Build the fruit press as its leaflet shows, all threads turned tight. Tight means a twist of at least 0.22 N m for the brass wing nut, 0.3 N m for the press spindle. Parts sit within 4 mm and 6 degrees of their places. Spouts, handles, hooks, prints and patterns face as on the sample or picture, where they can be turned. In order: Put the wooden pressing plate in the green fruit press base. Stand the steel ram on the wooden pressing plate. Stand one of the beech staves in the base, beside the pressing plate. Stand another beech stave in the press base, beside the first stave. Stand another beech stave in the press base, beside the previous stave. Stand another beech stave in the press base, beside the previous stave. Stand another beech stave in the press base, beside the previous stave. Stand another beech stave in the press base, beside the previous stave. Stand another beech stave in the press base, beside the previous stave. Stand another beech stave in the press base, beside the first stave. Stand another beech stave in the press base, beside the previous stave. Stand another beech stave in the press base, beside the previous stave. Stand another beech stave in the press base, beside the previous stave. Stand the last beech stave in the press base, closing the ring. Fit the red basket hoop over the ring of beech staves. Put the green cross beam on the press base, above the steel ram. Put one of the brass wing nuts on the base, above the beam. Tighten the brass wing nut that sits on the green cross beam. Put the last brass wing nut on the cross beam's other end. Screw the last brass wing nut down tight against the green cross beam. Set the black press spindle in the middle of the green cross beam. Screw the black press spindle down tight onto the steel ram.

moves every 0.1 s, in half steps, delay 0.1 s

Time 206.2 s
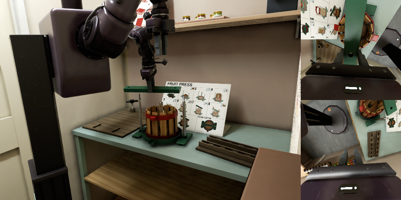C514 R513507459500600500578500562020e510435381 L504556533508598521464522409040e448458560

B509515466
B505509480
hold
hold
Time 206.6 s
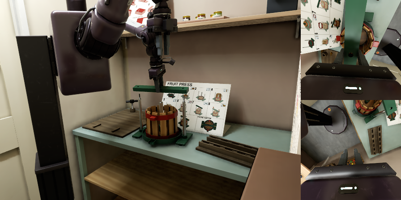C514 R514507458500600500584500555020e505435380 L512556532510598520456522413040e456458563

hold
hold
hold
hold
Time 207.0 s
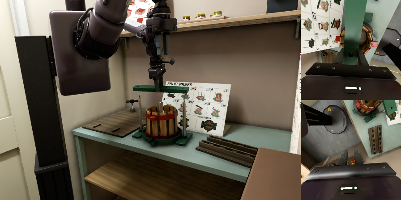C514 R514507457500600501584500555020e506435380 L512556531510597520456522413040e456458563

hold
hold
hold
hold
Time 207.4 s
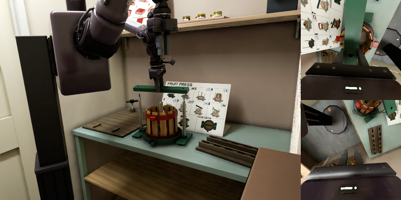C514 R514507457500600500584500555020e506435381 L512556531510598520456522413040e456458563

L496506495
L497518494
L497522496
L498518499
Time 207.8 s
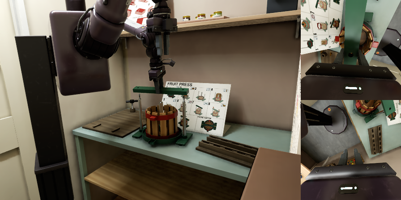C514 R514507457500600500584500555020e506435381 L512559531510597520456522413040e457460563

L499510502
L500500504498500499500
L500498504487500507500
L497500501475500512500
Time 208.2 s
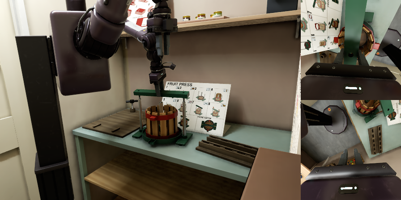C514 R514507457500600500584500555020e506435381 L512562531509598518456520413040e457462564

L496506498473500513500
L496512498478500511500
L496524498
L496530498497500501500
